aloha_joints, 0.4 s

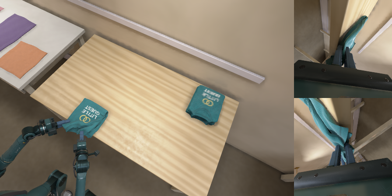R joints 7 2 -23 111 -150 49 83, 495 24 818, 67 67 -32, -42 -1 -91, 14. L joints 3 21 -9 118 -140 49 88, 515 146 823, 78 -50 -36, 42 1 91, 8. Torso joints 298. Base. Camera 428 -434 1844, 42 19 -89, 47 -88 3
[0.061, 0.361, -0.162, 2.056, -2.442, 0.853, 1.532, 0.07, 0.114, 0.027, -0.400, 1.944, -2.615, 0.863, 1.441, 0.12, 0.298, 0.000, 0.000, 0.000]

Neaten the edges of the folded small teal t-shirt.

[0.061, 0.361, -0.162, 2.056, -2.442, 0.852, 1.532, 0.07, 0.119, 0.025, -0.399, 1.944, -2.616, 0.867, 1.443, 0.16, 0.298, 0.000, 0.000, 0.000]
